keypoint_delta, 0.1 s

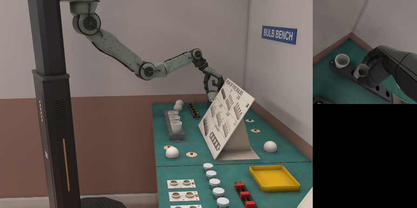R 350 469 1918, 0 100 1, 100 0 4, 48, tips 20 22 149, 31 89 150, 8 89 150, -14 49 73. Base. Camera 593, 0 28 96, 100 2 0

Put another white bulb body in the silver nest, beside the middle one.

R471493477513500500483501498t501513498i499493499m500493499r500501497 B500500500
